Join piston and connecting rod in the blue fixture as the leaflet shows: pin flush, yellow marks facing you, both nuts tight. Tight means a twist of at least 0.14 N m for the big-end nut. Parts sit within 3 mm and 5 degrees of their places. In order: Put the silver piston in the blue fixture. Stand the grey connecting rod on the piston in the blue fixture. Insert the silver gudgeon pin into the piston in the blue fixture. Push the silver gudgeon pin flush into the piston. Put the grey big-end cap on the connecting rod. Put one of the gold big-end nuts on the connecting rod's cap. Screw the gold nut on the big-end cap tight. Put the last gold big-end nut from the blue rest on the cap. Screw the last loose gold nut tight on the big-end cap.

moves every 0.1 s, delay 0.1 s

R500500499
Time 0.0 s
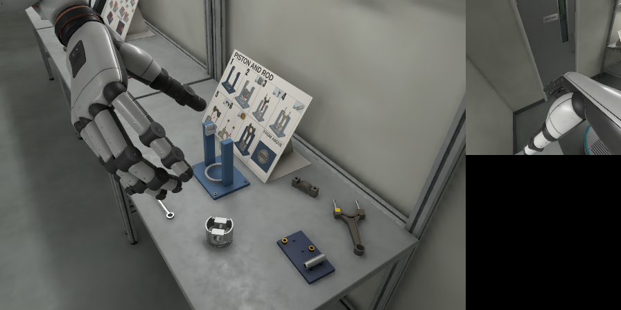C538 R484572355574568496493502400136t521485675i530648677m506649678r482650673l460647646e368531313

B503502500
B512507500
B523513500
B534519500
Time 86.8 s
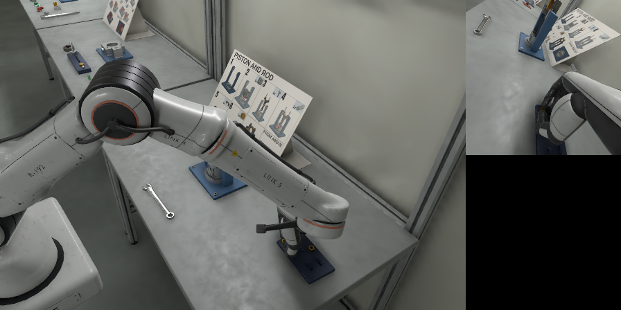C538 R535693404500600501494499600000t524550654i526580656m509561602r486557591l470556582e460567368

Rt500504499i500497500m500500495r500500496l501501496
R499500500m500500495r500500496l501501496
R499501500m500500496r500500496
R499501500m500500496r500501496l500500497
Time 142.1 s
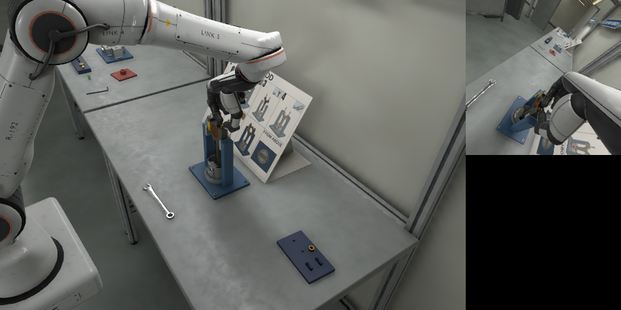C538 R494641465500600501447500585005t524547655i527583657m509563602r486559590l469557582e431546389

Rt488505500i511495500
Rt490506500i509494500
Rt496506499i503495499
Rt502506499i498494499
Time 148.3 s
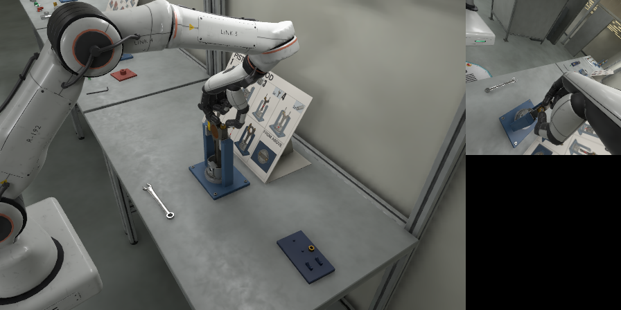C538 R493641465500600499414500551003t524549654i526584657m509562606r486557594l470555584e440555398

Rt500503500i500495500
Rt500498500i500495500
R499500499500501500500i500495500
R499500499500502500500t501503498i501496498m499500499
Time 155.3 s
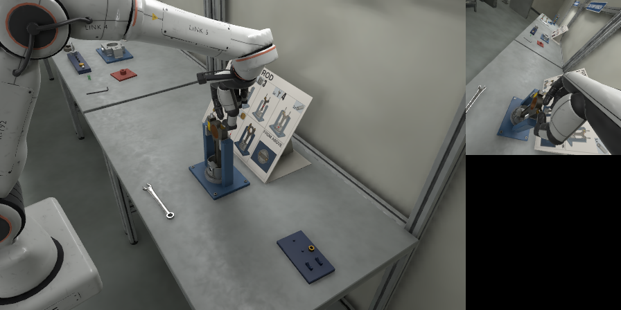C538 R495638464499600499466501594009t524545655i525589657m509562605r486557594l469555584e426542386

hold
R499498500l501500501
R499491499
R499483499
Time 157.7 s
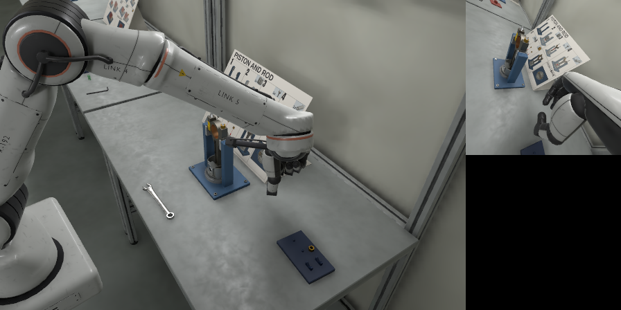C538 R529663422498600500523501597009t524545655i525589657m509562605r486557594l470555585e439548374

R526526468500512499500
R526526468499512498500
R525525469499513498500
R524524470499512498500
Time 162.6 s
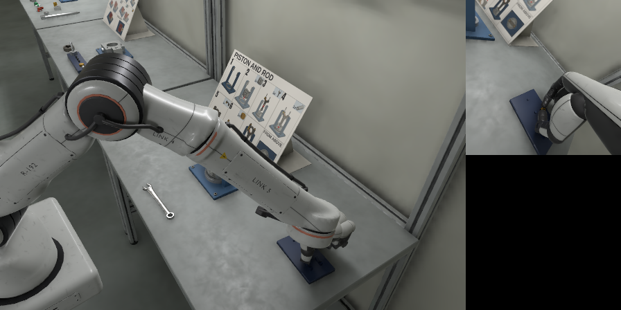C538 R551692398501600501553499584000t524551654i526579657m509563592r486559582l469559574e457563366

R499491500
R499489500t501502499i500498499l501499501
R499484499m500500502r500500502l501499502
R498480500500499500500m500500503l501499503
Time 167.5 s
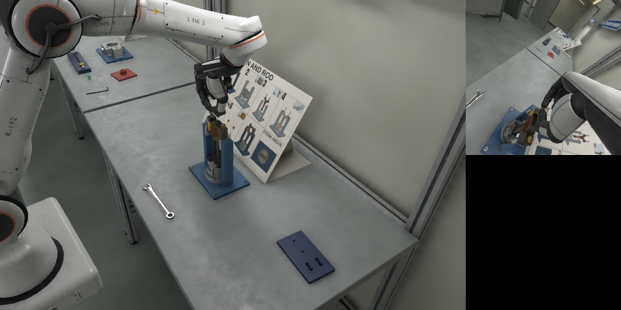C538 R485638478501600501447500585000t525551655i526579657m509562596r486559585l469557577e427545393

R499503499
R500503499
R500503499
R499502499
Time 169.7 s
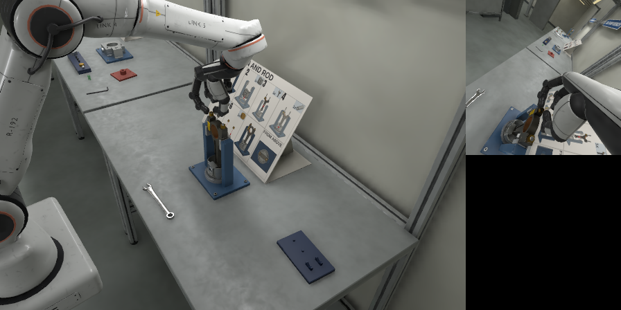C538 R485640478501600501447500585000t513556655i536575657m509563605r486558593l469556584e427545393

Rt506503499r500500501l500500501
Rt506502499i496498498m500500501
Rt507502498i495498497
Rt508502497i495498497r500500501
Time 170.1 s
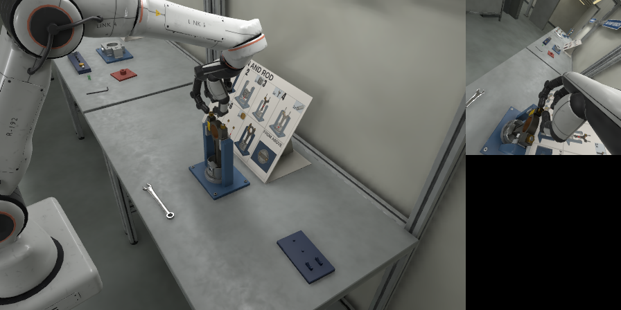C538 R485640478501600501447500585000t518553656i532578658m509563606r486558594l469556585e427545393

Rt508503497i495497497
Rt508504498i496496498
Ri497496498
Rt506505498m500500501
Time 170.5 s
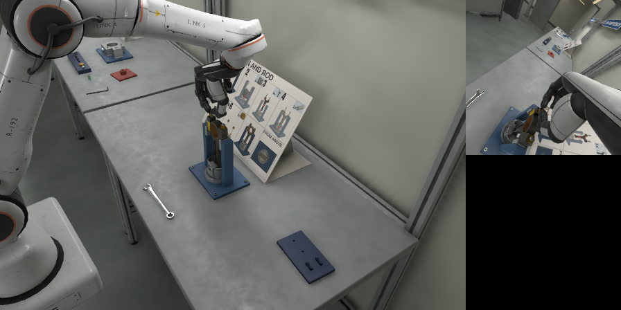C538 R485639478501600501447500585000t524551656i527579657m509563606r486558595l469556585e427545393

Rt503499499i499502500
Rt502496499i499505500
Rt500495499i499505500
Rt495497500i504503500
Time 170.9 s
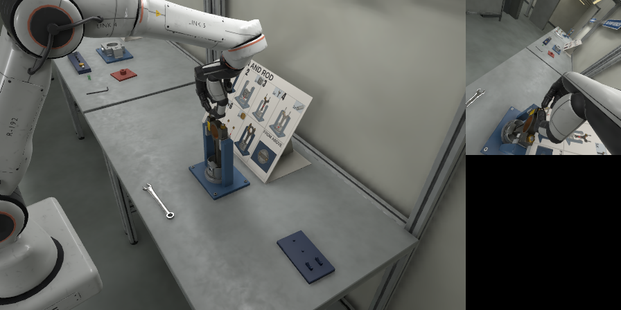C538 R485640478501600501447500585004t526547655i526583657m509563607r486558595l469556585e427545394

Rt489501500i509499500
Rt486505500i512495500
Rt490507500i508494500
Rt497507500i503494499
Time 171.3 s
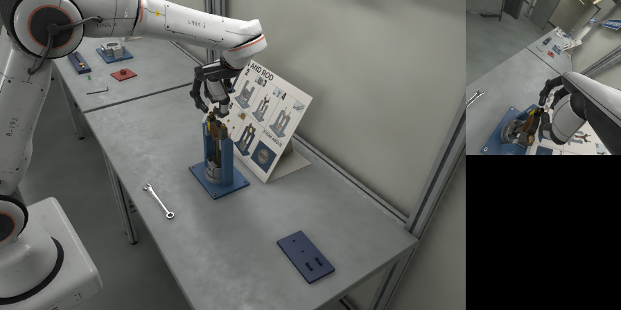C538 R485640478501600501447500585000t512552655i538579657m509563607r486558595l469556585e427545393

Rt503507499i498494498
Rt505506499i495494498
Rt505503499
Rt505503499
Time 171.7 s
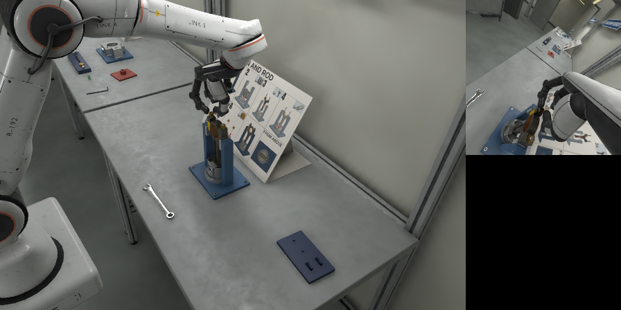C538 R485639478501600501447500585000t513556655i535575657m509563607r486558595l469556585e427545393

Rt506502498i497497498
Rt507502498i496498498
Rt508502498i495498498
R499500498t508503498i495498498
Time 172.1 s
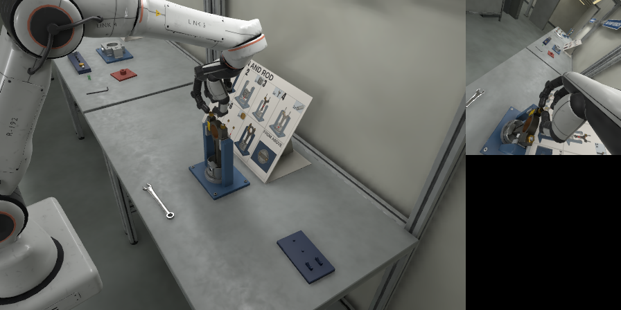C538 R485640479501600501447500585000t518553656i532578658m509563607r486558595l469556585e427545394

Rt507504497i495497497
Rt507504497
hold
Rt503500499i499501500
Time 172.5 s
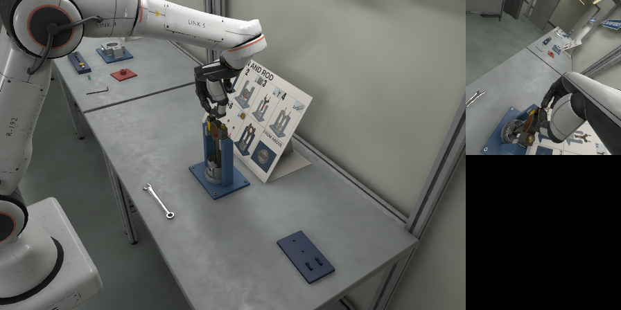C538 R485640478501600501447500585000t525551655i526579657m509563607r486558595l469556585e427545393

Rt502497499i499504500
Rt501495500i499505500
Rt497496500i501504500
Rt491499500i507500500
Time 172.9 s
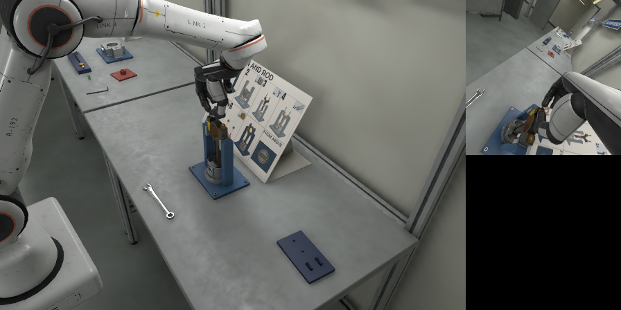C538 R485640478501600501447500585005t526547655i526584657m509563607r486558595l469556585e427545393

Rt487504500i511496500
Rt488507500i511494500
Rt494507500i505494500
Rt501506499i500494499
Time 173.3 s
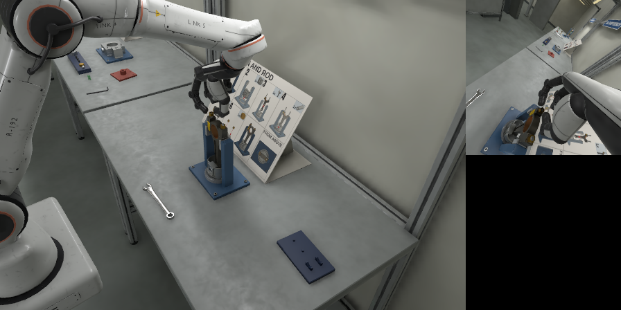C538 R485640478501600501447500585000t511553655i539578657m509563607r486558595l469556585e427545393

Rt505506499i496494498
Rt506506499i496494498
Rt505503499i497497499
Rt506503499i497497499
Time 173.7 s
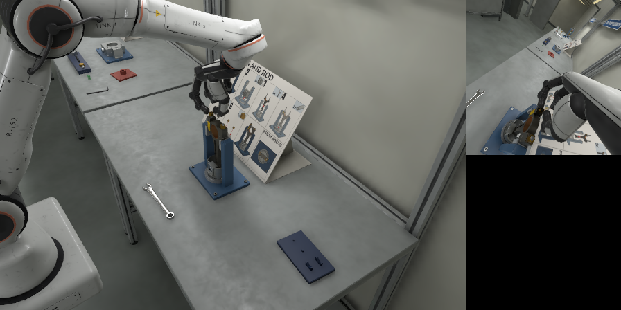C538 R485639478501600501447500585000t513556655i536575657m509563607r486558595l469556585e427545393

Rt507502498i496498498
Rt508502498i495498498
Rt508503497i494498497
Rt508503497i495497497
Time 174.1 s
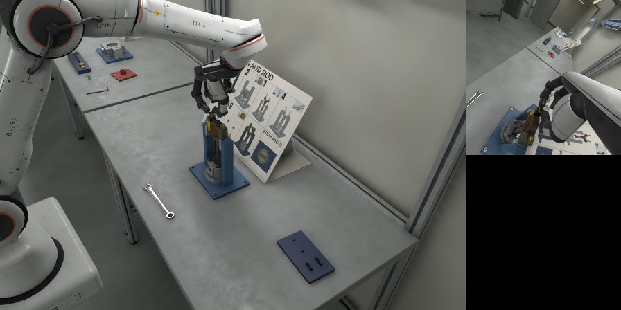C538 R485640478501600501447500585000t520552655i530578658m509563607r486558595l469556585e427545393

Rt507504497i496497497
Rt507505498i498496498
hold
Rt502498500i499502500
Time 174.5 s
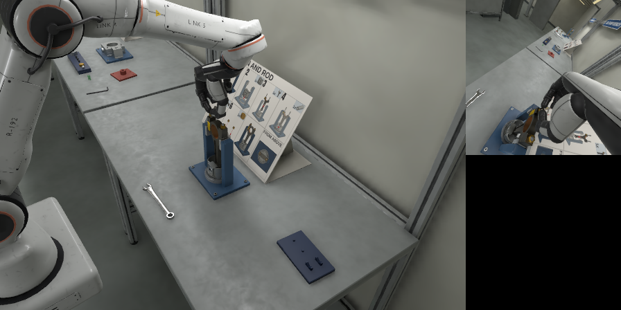C538 R485640478501600501447500585000t525551655i526579657m509563607r486558595l469556585e427545393

Rt501495500i499505500
Rt499495500i500505500
Rt494498500i505503500
Rt489503500i510498500
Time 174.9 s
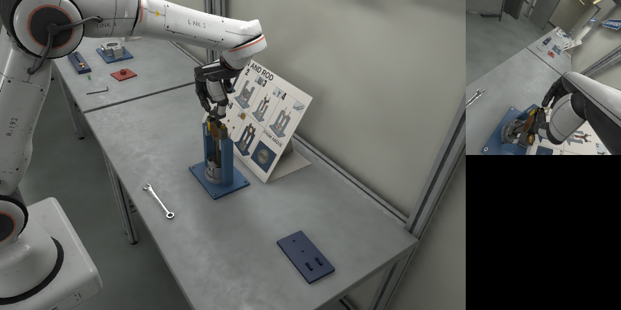C538 R485640478501600501447500585005t522547655i529584657m509563607r486558595l469556585e427545393

Rt487506500i512494500
Rt491507500i507494500
Rt497506499i501494499
Rt503506498i496494498
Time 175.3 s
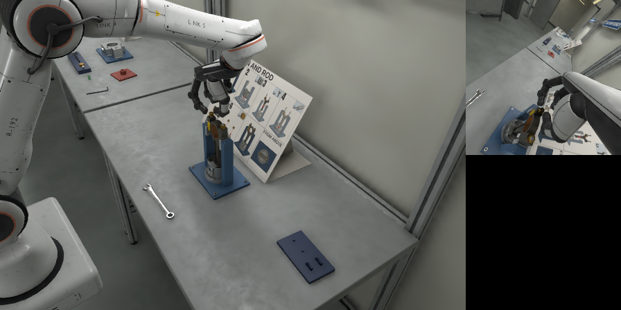C538 R485640478501600501447500585000t511554655i538577657m509563607r486558595l469556585e427545393

Rt506506498i496494498
Rt506503500i497496499
Rt506503499i497497499
Rt506502498i496498498
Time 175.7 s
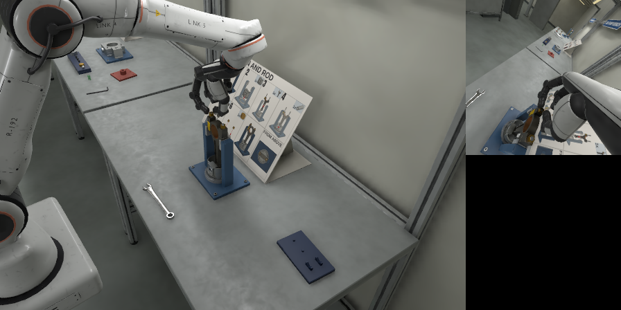C538 R485639478501600501447500585000t514555655i535576658m509563607r486558595l469556585e427545393

Rt507502498i496498498
Rt508502498i495498498
Rt508503498i495497498
Rt507504497i495497497
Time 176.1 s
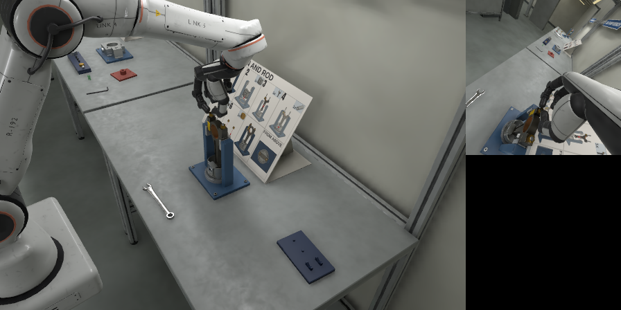C538 R485640478501600501447500585000t520552656i530578658m509563607r486558595l469556585e427545393

Rt507504497
hold
Rt503499499i499501500
Rt502496499i499504500
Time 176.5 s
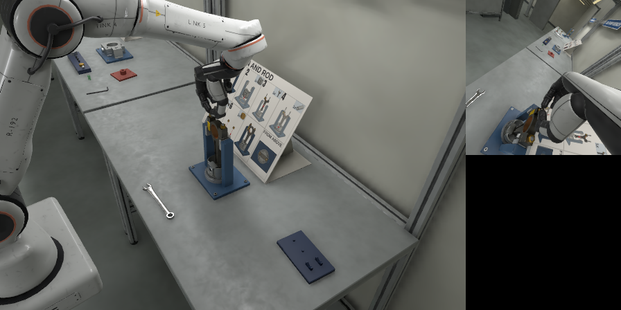C538 R485640478501600501447500585000t526551655i526579657m509563607r486558595l469556585e427545393

Rt501495500i499505500
Rt496497500i503504500
Rt490501500i508500500
Rt487505500i512496500
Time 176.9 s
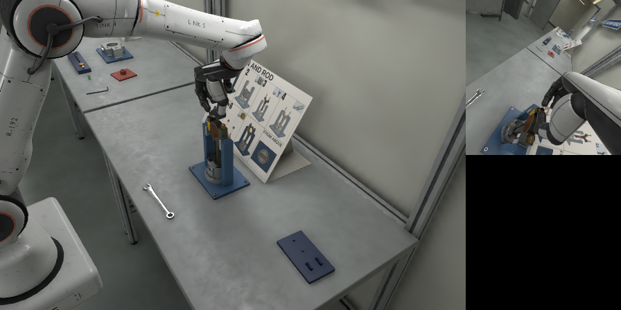C538 R485640478501600501447500585004t522547655i530584657m509563607r486558595l469556585e427545393

Rt488506500i509494500
Rt495506500i504494500
Rt501506500i498494499
Rt506507499i496493498
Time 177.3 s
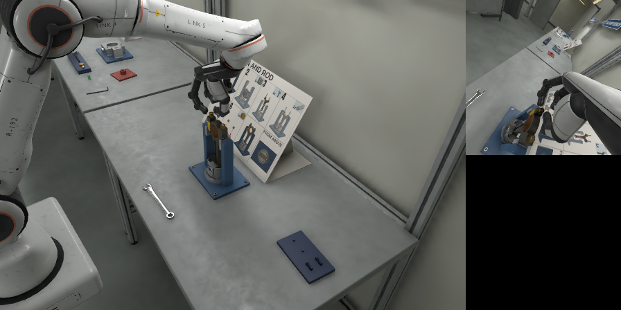C538 R485640478501600501447500585000t512555655i538576657m509563607r486558595l469556585e427545393

Rt506505499i496495498
Rt505503499i497497499
Rt506502498i497498498
Rt507502498i496498498
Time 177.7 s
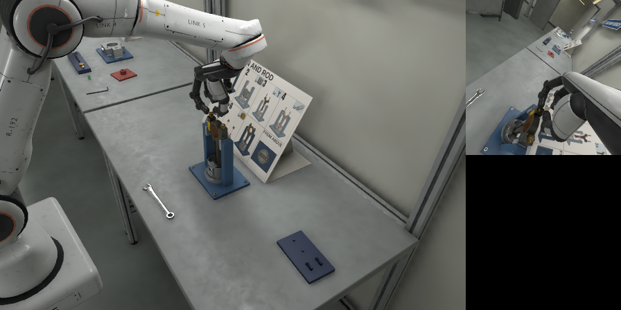C538 R485640478501600501447500585000t515554656i535576657m509563607r486558595l469556585e427545393

Rt508502498i496498498
Rt508503498i495498498
Rt507503497i495497497
R500500499t507504497i496497497
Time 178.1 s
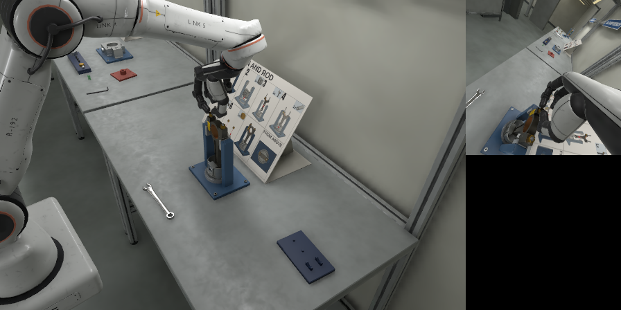C538 R485640478501600501447500585000t522552655i528579657m509563607r486558595l469556585e427545393

Rt506504497
Rt503500500i498500500
Rt502497499i499503500
Rt502495499i499505500
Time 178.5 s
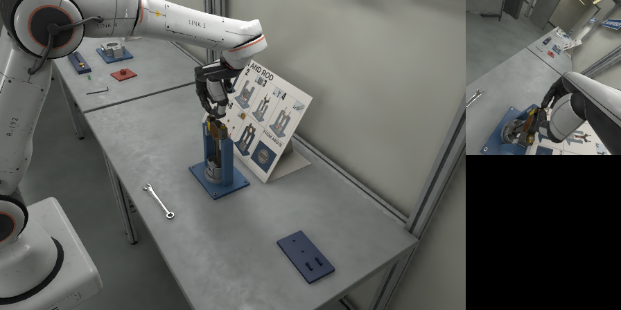C538 R485640478501600501447500585001t526550655i526581657m509563607r486558595l469556585e427545394

Rt499496500i501505500
Rt493499500i506501500
Rt487503500i511497500
Rt487506500i511494500
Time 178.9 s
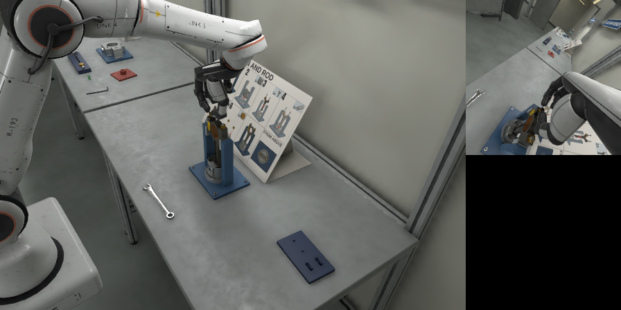C538 R485640478501600501447500585002t516549655i535582657m509563607r486558595l469556585e427545394

Rt492507500i506494500
Rt499507500i500494499
Rt504507499i496494498
Rt506506499i496494498
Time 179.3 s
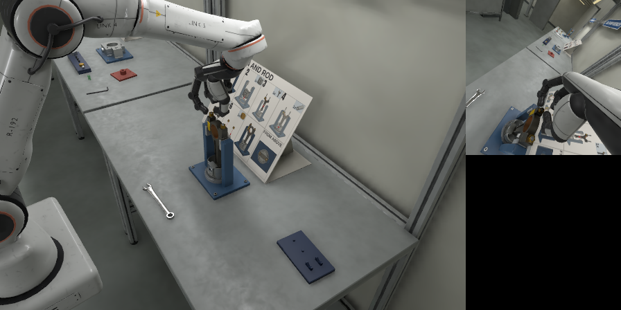C538 R485640478501600501447500585000t513556655i537575656m509563607r486558595l469556585e427545394

Rt505503499i497497499
Rt506502499
Rt507502498i496498498
Rt507502498i495498498
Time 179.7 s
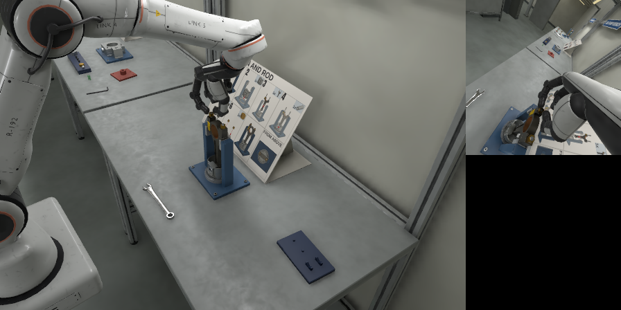C538 R485640478501600501447500585000t516554656i534577657m509563607r486558595l469556585e427545394

Rt508502498i495498498
Rt508503497i495497497
Rt508504497i496497497
Ri497496498
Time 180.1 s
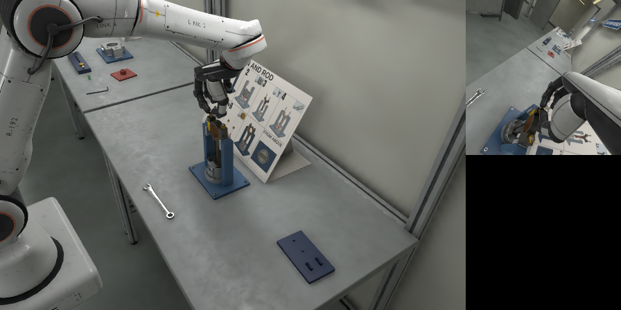C538 R485640478501600501447500585000t523552655i528579657m509563607r486558595l469556585e427545393

Rt505505498
Rt503499499i499502500
Rt502496500i499505500
Rt500495500
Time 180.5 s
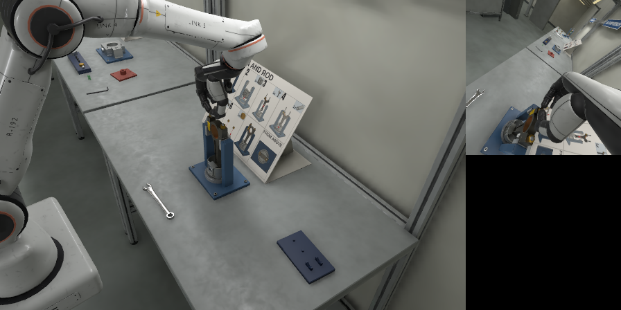C538 R485640478501600501447500585000t527550655i526581657m509563607r486558595l469556585e427545394

Rt495497500i504503500
Rt489501500i509499500
Rt487505500i512495500
Rt490507500i508494500
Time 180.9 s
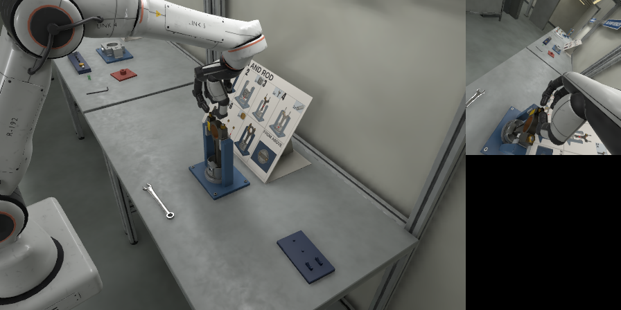C538 R485640478501600501447500585000t514551655i537580657m509563607r486558595l469556585e427545394

Rt497506499i503494499
Rt502506499i497494499
Rt505506499i495493498
Rt505504500i496496499
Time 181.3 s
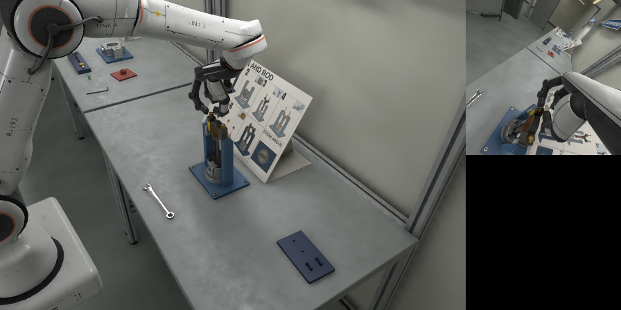C538 R485640478501600501447500585000t513556655i536575657m509563607r486558595l469556585e427545393

Rt505503499
Rt506503499i497497498
Rt507502498i496497497
Rt508502498i495498497
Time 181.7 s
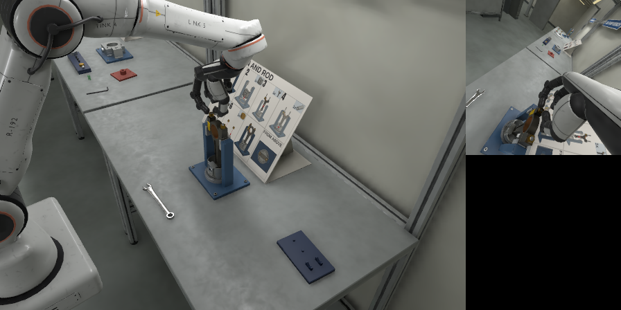C538 R485640478501600501447500585000t516554656i534577658m509563607r486558595l469556585e427545393

Rt508503497i495497497
Rt507503497i495497497
Rt507504497
Ri498496498
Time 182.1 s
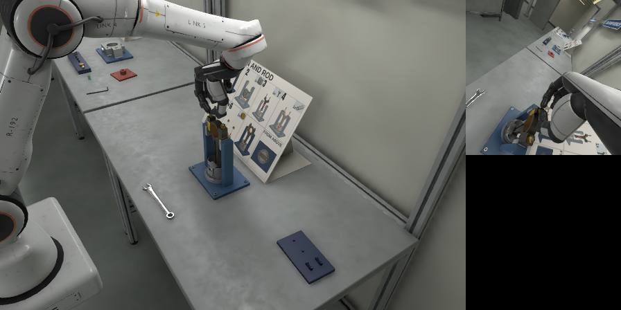C538 R485640478501600501447500585000t524551655i527579657m509563607r486558595l469556585e427545394

Rt503500500i499501500
Rt502497500i499504500
Rt501495500i499505500
Rt497496500i501504500
